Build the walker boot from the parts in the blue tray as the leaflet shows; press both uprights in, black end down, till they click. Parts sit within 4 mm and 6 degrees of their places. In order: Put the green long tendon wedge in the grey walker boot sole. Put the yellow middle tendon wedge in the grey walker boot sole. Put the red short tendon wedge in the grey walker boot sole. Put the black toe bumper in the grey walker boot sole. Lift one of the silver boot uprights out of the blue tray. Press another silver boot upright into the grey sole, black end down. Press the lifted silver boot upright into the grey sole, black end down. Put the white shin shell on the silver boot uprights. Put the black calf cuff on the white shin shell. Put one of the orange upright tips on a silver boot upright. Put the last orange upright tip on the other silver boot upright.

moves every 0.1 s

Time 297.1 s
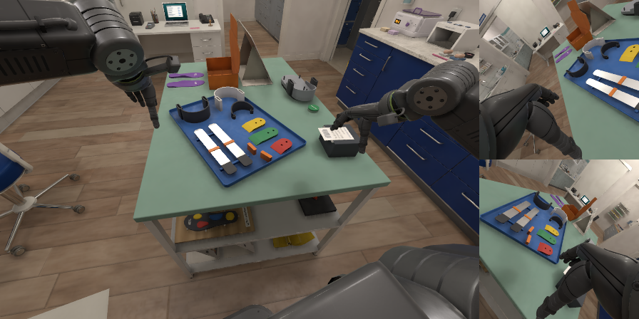C547 R571581347500600500462500593081t513490603i518589604m503590605r489590602l476588586e622563270 L449563349500600500538500407081t513510603i518411604m503410605r489410602l476412586e411513267 E478546

R499499499 L499499498
hold
Li501500500r500509501l500502501
R500499498 Lm501500500r500536496l502520506
Li502500500m502500500r502554473l505545497
Lr502543457l506551473
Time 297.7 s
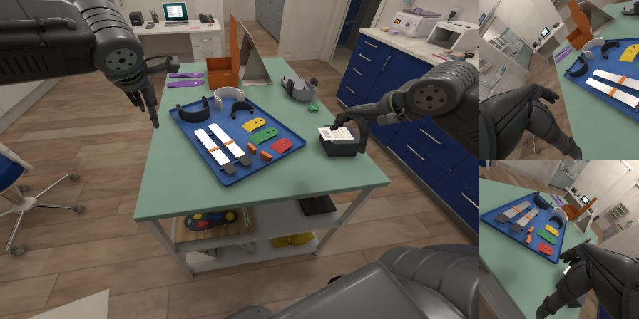C547 R571581347500600500462500593081t513490603i518589604m503590605r489590602l476588586e622563269 L449563348500600500538500407081t513510603i519411604m504410605r490447596l478435591e411513267 E478546

Lr502520462l503532461
Ll502510471
L500500499l500500486
Lr500499496
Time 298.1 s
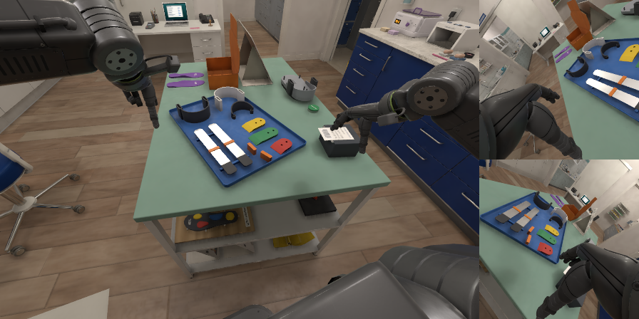C547 R571581347500600500462500593081t513490603i518589604m503590605r489590602l476588586e622563269 L449563349500600500538500407081t513511603i520411604m505410605r491467559l482468553e411513267 E478546

Lr500500498l500500498
Ri501500500r500491501l500498501 Ll500500499
Rm501500500r500464495l502480506 Lr500500499
Ri502500500m502500500r502447473l505455497
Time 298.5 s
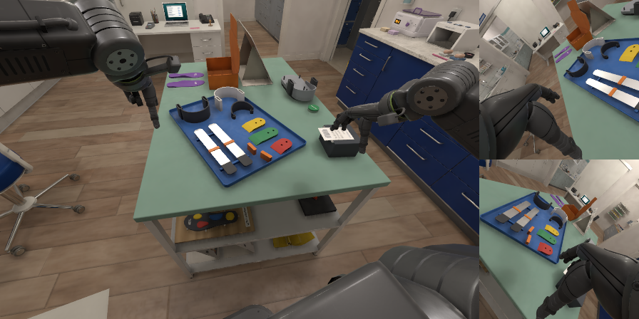C547 R571581347500600500462500593081t513490603i519589604m504590605r489565601l477575591e622563269 L449563349500600500538500407081t513511603i520411604m505410605r492467556l482468550e411513267 E478546

Rr502457456l506449473
Rl503468461
Rl502490471
Rl500500486
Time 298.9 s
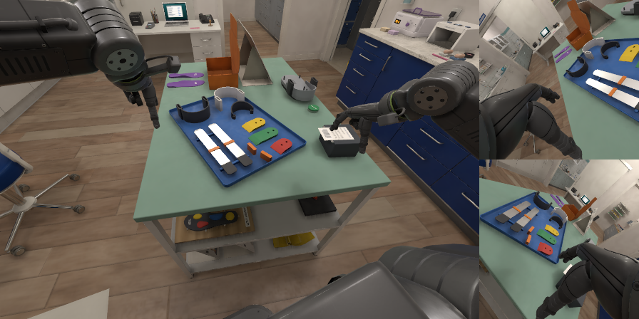C547 R571581347500600500462500593081t513489603i520589604m505590605r491533559l482532554e622563269 L449563349500600500538500407081t513511603i520411604m505410605r492467556l482468550e411513267 E478546

Rr500501496
R499497499r500500498l501500498 L499497498
R499492499r500500498l500500499e500492501 L499492498e500493501
R499484499r500500499e500484501 L499484498e500485501
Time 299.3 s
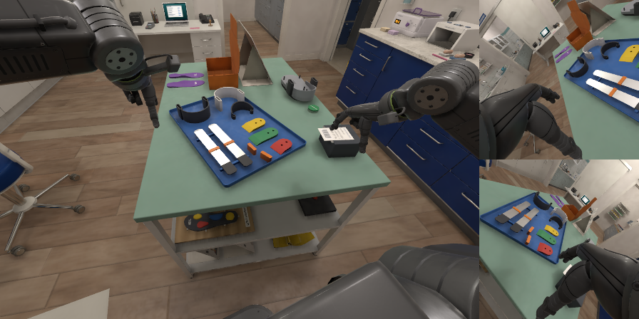C547 R571581347500600500462500593081t513489603i520589604m505590605r491533557l482532551e622563270 L449563349500600500538500407081t513511603i520411604m505410605r492467556l482468550e411513267 E478546

R499476498e500476500 L499476498e501477501
R500469498e500472502 L499469498e501473500
R500466498e500471503 L499466499e502472500
R500468499r500500499e500472502 L500469499e501473501
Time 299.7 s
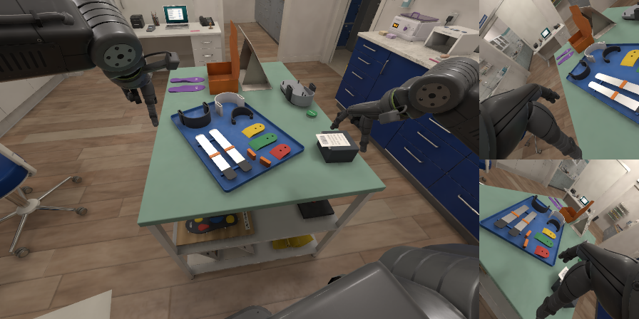C547 R571579347500600500462500593081t513489603i520589604m505590605r491533556l482532550e622563270 L449561349500600500538500407081t513511603i520411604m505410605r492467556l482468550e411513267 E478546

R499469499e500472502 L500470499e501472501
R499471499e500471501 L500471498e500472501
R499469498e500470501 L499470498e500471501
R499469498e500470500 L499469498e500471501
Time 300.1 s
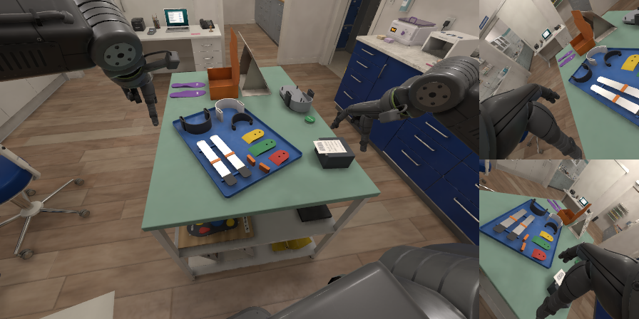C547 R571579347500600500462500593081t513489603i520589604m505590605r491533556l482532550e622564270 L449561348500600500538500407081t513511603i520411604m505410605r492467556l482468550e411513266 E478546

R499469498e500469500 L499470498e501471501
R499470498e500470501 L499470498e501471501
R500471499e500471501 L499471499e501472501
R500473499e500472500 L499473499e501473501
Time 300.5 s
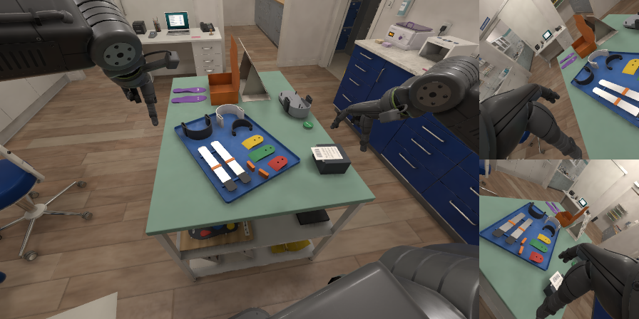C547 R571579347500600500462500593081t513489603i520589604m505590605r491533555l482532550e622564270 L449561349500600500538500407081t513511603i520411604m505410605r492467556l482468550e411513266 E478546

R500479499e500473498 L500479499e500475502
R499487498 L500487498
R499493498
hold
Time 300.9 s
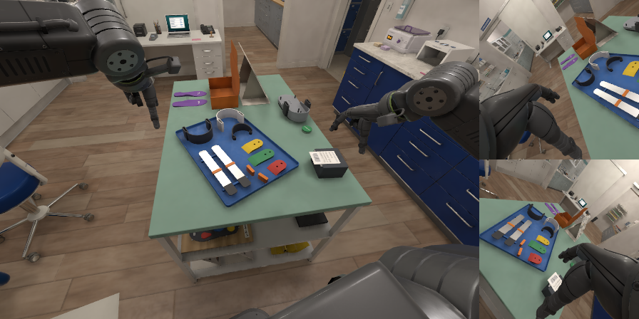C547 R571581347500600500462500593081t513489603i520589604m505590605r491533555l482532550e622563269 L450563349500600500538500407081t513511603i520411604m505410605r492467556l482468550e411513267 E478546

hold
hold
R500508507e499502505 L490503492t500495501i500508501m500505500
R501517515500499500500e497505510 L479508485
R502523520e497506511 L464514475500499500500t500495501m500505500
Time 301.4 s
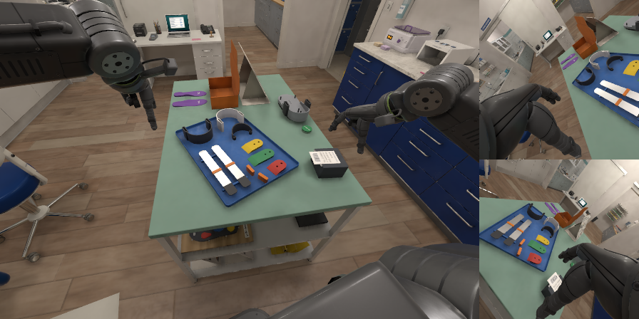C547 R571583349500600499462500592081t513489603i520589604m505590605r491533555l482532550e622563271 L447564347500600500538500407078t513507604i520418605m505414605r492467556l482468550e408513265 E478546

R501522520501498500500e497506510 L452519468500498500500t500495500m500505500
R501516514e497504508 L442523462t500491501i500503500l501499499
L437526458500498500500t500498500i500501500m500502500l501500500
L435527455500498500500m500501500
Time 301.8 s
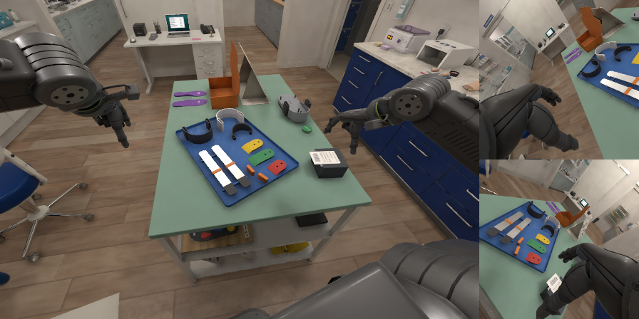C547 R572589355500600500460500592081t513489603i520589604m505590605r491533555l482532550e621565273 L431571336500600500540500408067t513500605i520421605m505419605r492467556l482467550e395516253 E478546

L435528454500497500500i500499500e459523447
L435528455i500499500e464525445
L435528456499497500500
L436528456
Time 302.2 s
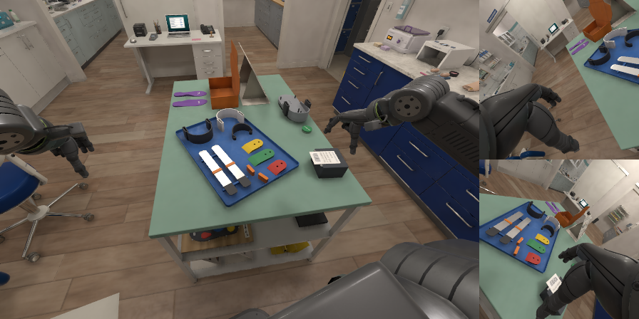C547 R572589355500600500460500592081t513489603i520589604m505590605r491533555l482532550e621565273 L410580323500600501542501409070t513502605i520420605m505419605r492467556l482468550e382524236 E478546

L436529455499498500500
L437530452499497500500
L440530450
L444532447500497500500e493548436
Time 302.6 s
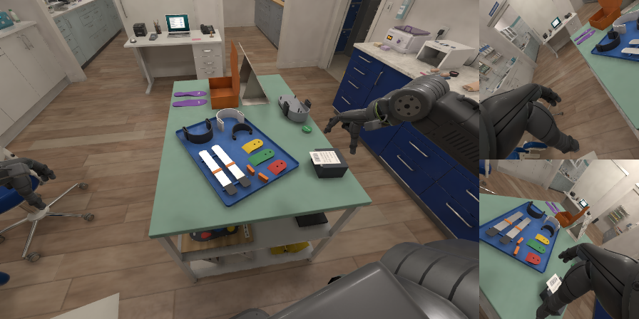C547 R572589355500600500460500592081t513489603i520589604m505590605r491533555l482532550e621565273 L390589308500600500544500410070t513502605i520419605m505419605r492467556l482468550e375537215 E478546

L449532443
L454534439500498500500
L458535436499498501500
L463536434499498501500
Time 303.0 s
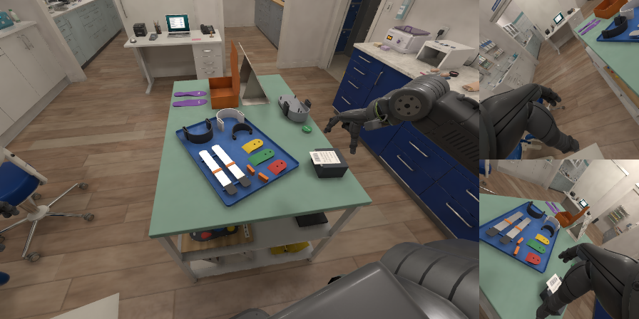C547 R572589355500600500460500592081t513489603i520589604m505590605r491533555l482532550e622565274 L375600290501600501546500411070t513502605i520419605m505419605r492467556l482468550e377552194 E478546

L467536432499497501500
R500500499 L469536431
L470536431500498500500
L469536431500498500500
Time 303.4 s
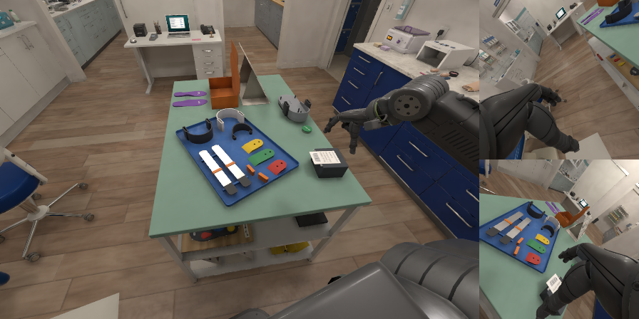C546 R572589355500600500460500592081t513489603i520589604m505590605r491533555l482532550e621565274 L364612269500600501548500412070t513502605i520419605m505419605r492467556l482468550e386564174 E478546

L469536431500497500500e539518455
L469536431e537514462
L469536431e534511468
L469537431499498500500e530508474
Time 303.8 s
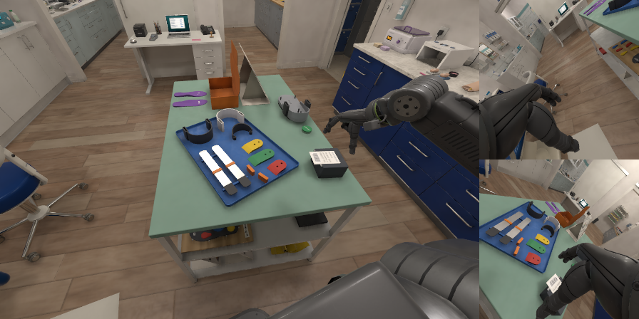C546 R572589356500600500460500592081t513489603i520589604m505590605r491533555l482532550e621565274 L354624247501600501550501413070t513502605i520419605m505419605r492467556l482468550e398569161 E478546

L470536432499498500500e526506479
L471534435499497501500e521507485
L473531440e516508490
L478525451500498501500e512509494
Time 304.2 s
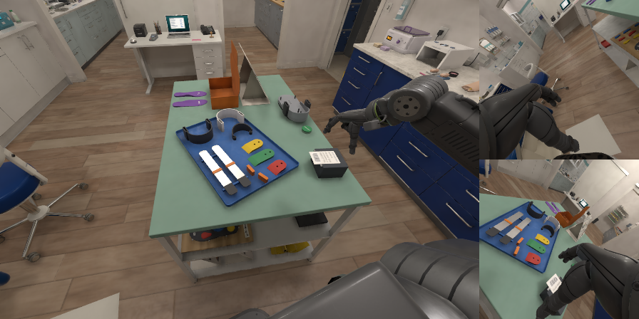C546 R572589356500600500460500592081t513489603i520589604m505590605r491533555l482532550e621565274 L345635227501600501552500415070t513502605i520419605m505419605r492467556l482468550e406572155 E478546

L484519464e508508497
L491512478e504506499
Le501503500
hold
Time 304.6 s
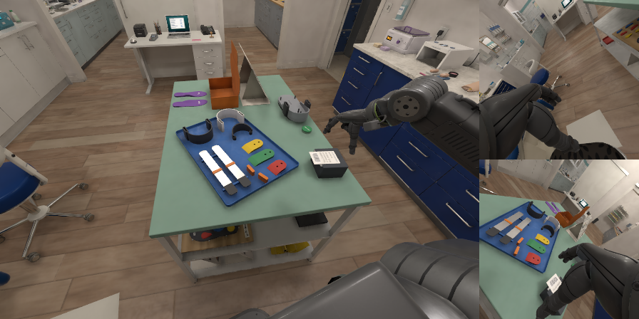C546 R572590356500600500460500592081t513489603i520589604m505590605r491533555l482532550e621565274 L341640217500600501553501415070t513502605i520419605m505419605r492467556l482468550e408574155 E478546

L500500499
hold
hold
B500499500
B500496500
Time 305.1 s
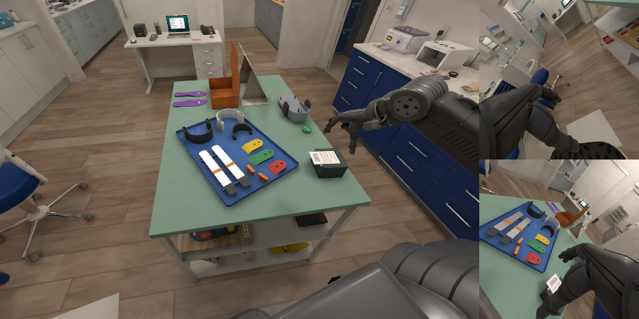C546 R572589356500600500460500592081t513489603i520589604m505590605r491533555l482532550e622565274 L341640217500600501553500415070t513502605i520419605m505419605r492467556l482468550e408574155 E478546

B500490500
B499485500
B499480501
B499475501
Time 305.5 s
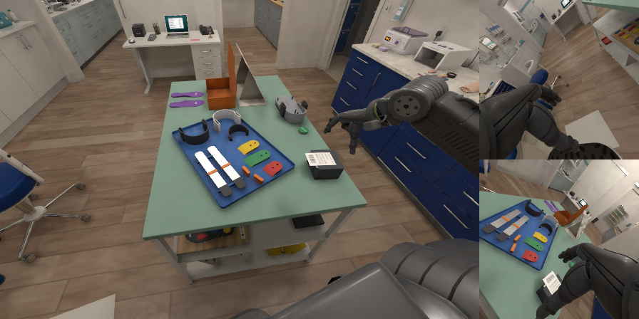C546 R572589356500600500460500592081t513489603i520589604m505590605r491533555l482532550e621565274 L341640217500600501553500415070t513502605i520419605m505419605r492467556l482468550e407574154 E478546

B499470501
B498466501
B498462501
B498457501
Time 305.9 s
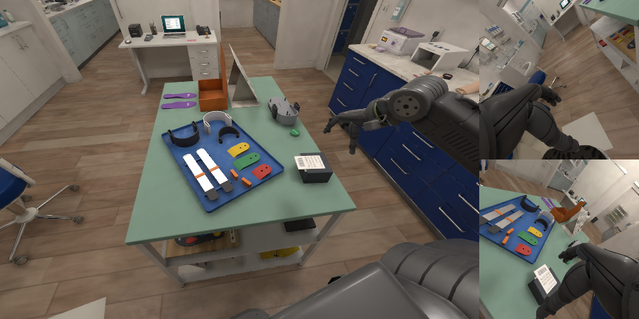C546 R572589356500600500460500592081t513489603i520589604m505590605r491533555l482532550e620565274 L341640217500600501553500415070t513502605i520419605m505419605r492467556l482468550e406574154 E478546

B498453501
B497449502
B497446502
B497443502
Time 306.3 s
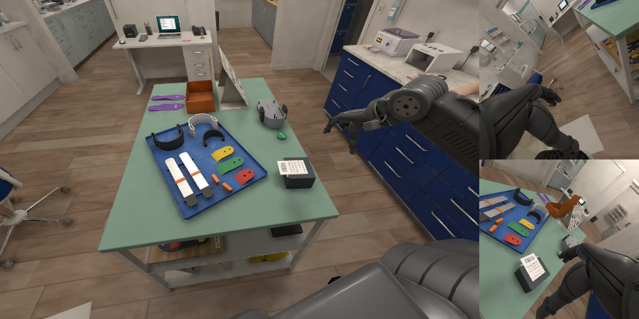C546 R572589356500600500460500592081t513489603i520589604m505590605r491533555l482532550e619565273 L341640217500600501553500415070t513502605i520419605m505419605r492467556l482468550e405574154 E478546

B498440501
B498437502
B497434502
B496432502
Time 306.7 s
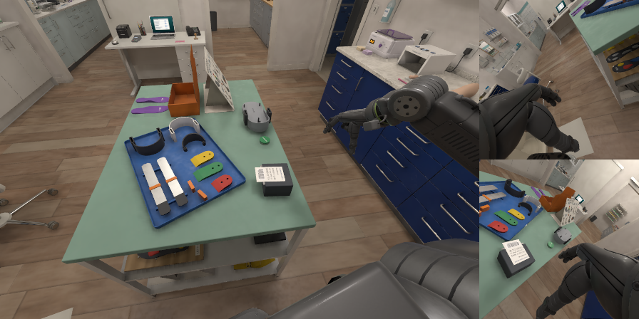C546 R572589356500600500460500592081t513489603i520589604m505590605r491533555l482532550e618565273 L341640217500600501553500415070t513502605i520419605m505419605r492467556l482468550e405574153 E478546

B497431502
B497430502
B497429502
B496428502
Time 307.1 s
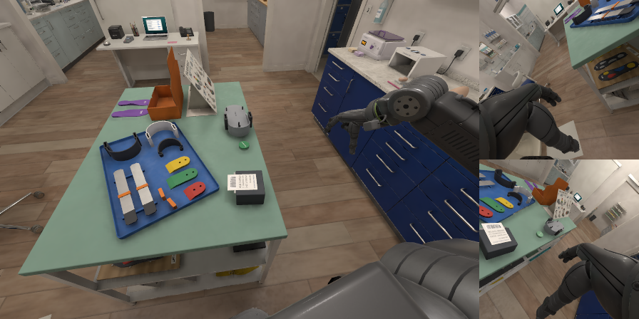C546 R572589356500600500460500592081t513489603i520589604m505590605r491533555l482532550e618565273 L341640217500600501553500415070t513502605i520419605m505419605r492467556l482468550e404574153 E478546

B496428502
B497428502
B497429502
B497430502
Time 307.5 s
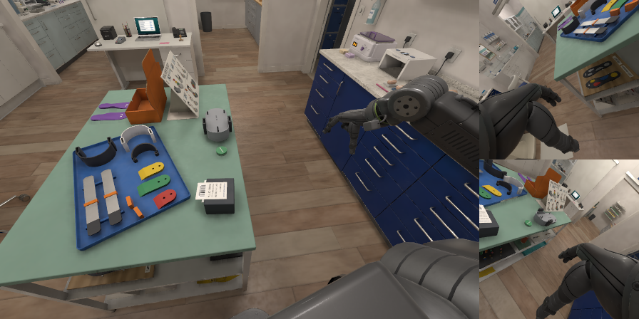C546 R572590356500600500460500592081t513489603i520589604m505590605r491533555l482532550e618565273 L340640217500600501553500415070t513502605i520419605m505419605r492467556l482468550e404574153 E478546

B497431502
B497433502
B497435502
B497437502
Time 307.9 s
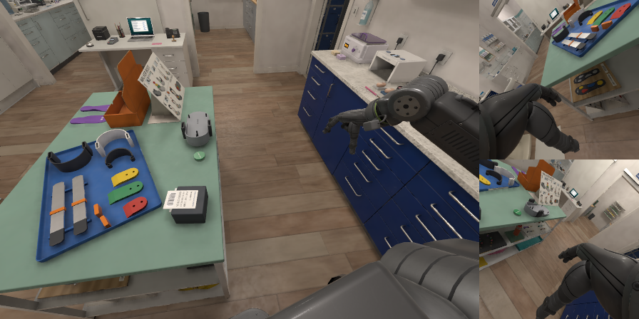C546 R572590356500600500460500592081t513489603i520589604m505590605r491533555l482532550e618565273 L340640217500600501553500415070t513502605i520419605m505419605r492467556l482468550e404574153 E478546

B497440502
B497443502
B498446501
B498450501
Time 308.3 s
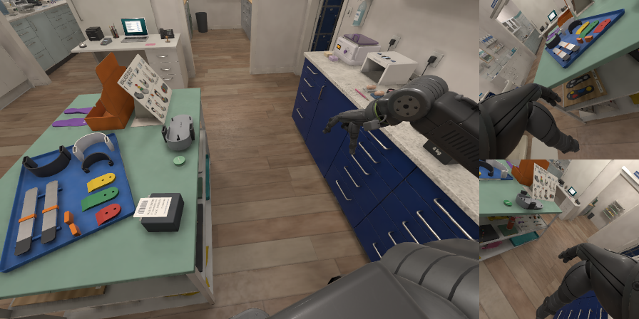C546 R572590356500600500460500592081t513489603i520589604m505590605r491533555l482532550e618565273 L340640217500600501553501415070t513502605i520419605m505419605r492467556l482468550e405574154 E478546

B498454501
B498457501
B498461501
B498466501
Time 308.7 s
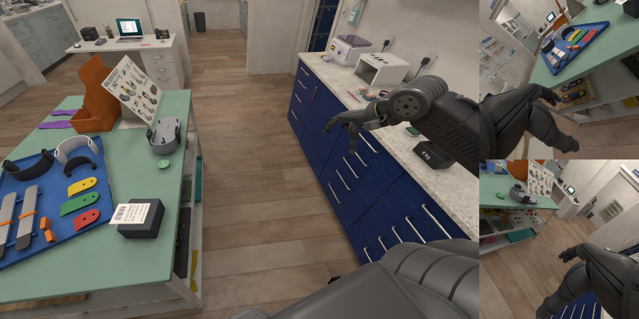C546 R572590355500600500460500592081t513489603i520589604m505590605r491533555l482532550e619565273 L340640217500600500553500415070t513502605i520419605m505419605r492467556l482468550e405574154 E478546

B498471501
B499476501
B499481501
L498501499 B499486501
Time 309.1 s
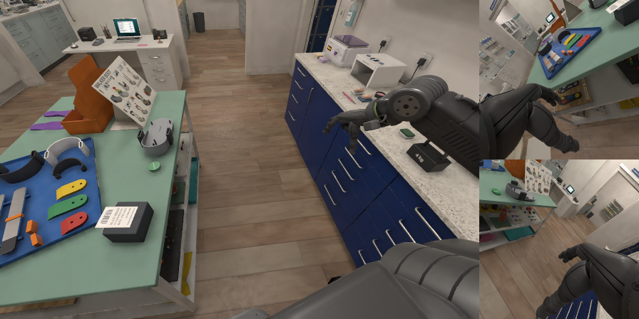C546 R572590355500600500460500592081t513489603i520589604m505590605r491533555l482532550e620565274 L340640217500600500553500415070t513502605i520419605m505419605r492467556l482468550e406574154 E478546

B500491500
B501495500
B504494500
B512485501
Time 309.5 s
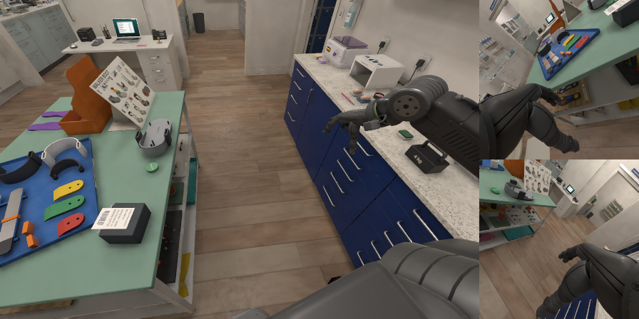C546 R572589356500600501460499592081t513489603i520589604m505590605r491533555l482532550e622565275 L341640217500600501553501415070t513502605i520419605m505419605r492467556l482468550e408574155 E478546

B521473501
R504504506499500500500 B529463501
B534458501
B535457501
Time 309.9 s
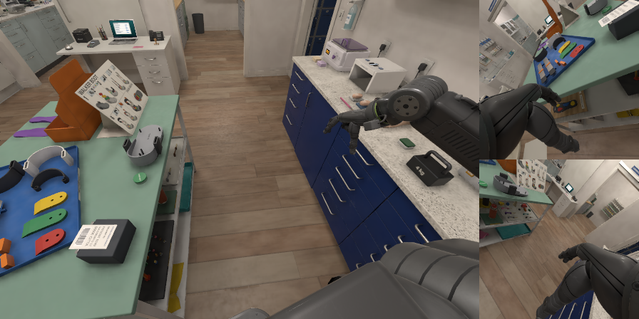C546 R572590356500600500460500592081t513489603i520589604m505590605r491533555l482532550e619565271 L341639217500600500553500415070t513502605i520419605m505419605r492467556l482468550e406574152 E478546

R499499500 B532460501
B526467501
B517477500
B508489500
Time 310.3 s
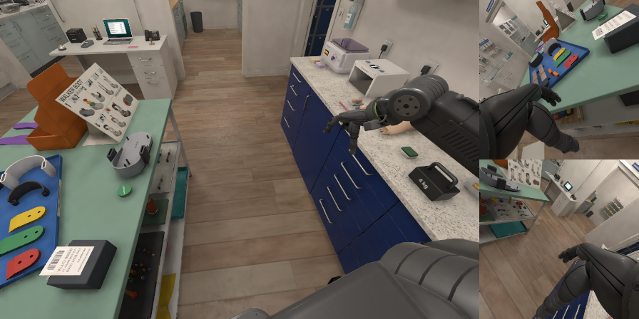C547 R572590355500600500460500592081t513489603i520589604m505590605r491533555l482532550e620565272 L340639216500600500553500415070t513502605i520419605m505419605r492467556l482468550e407574152 E478546

B508493500
B515488501
B521482501
B519484501
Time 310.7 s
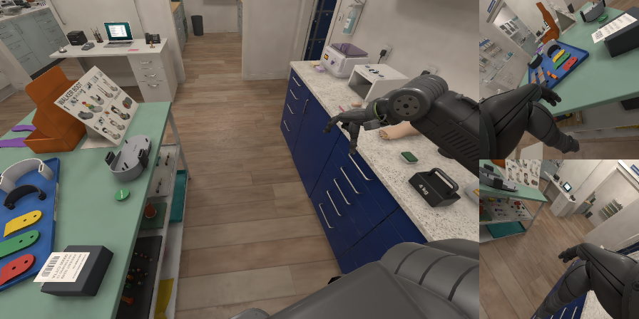C546 R572589356500600501460500592081t513489603i520589604m505590605r491533555l482532550e622565275 L341641218500600501553501415070t513502605i520419605m505419605r492467556l482468550e408574155 E478546

B511491500
hold
hold
hold
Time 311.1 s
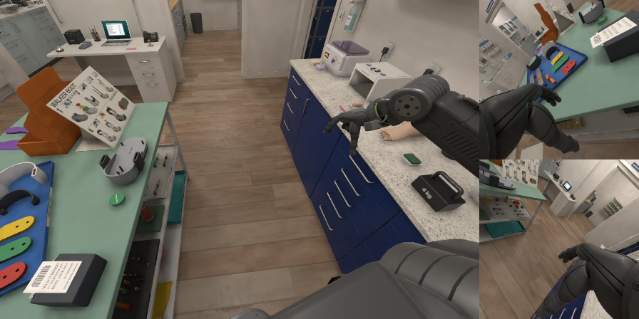C546 R572589355500600500460500592081t513489603i520589604m505590605r491533555l482532550e621565274 L340640217500600501553501415070t513502605i520419605m505419605r492467556l482468550e408574155 E478546

hold
hold
hold
hold
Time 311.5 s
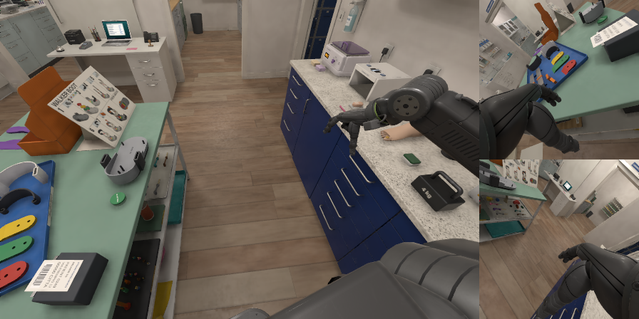C547 R572590355500600500460500592081t513489603i520589604m505590605r491533555l482532550e621565274 L340640217500600500553500415070t513502605i520419605m505419605r492467556l482468550e408574154 E478546

hold
hold
hold
hold
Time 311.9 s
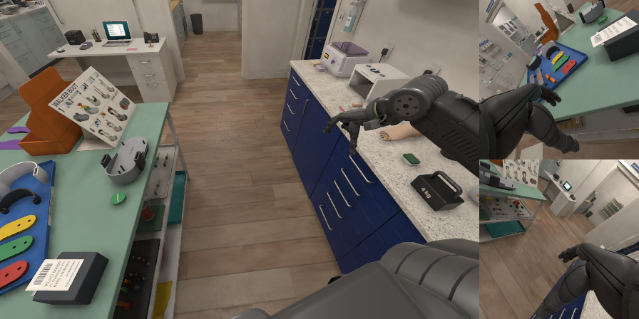C546 R572589356500600500460500592081t513489603i520589604m505590605r491533555l482532550e621565275 L341640217500600501553500415070t513502605i520419605m505419605r492467556l482468550e408574155 E478546

hold
hold
B505499500
B514498500
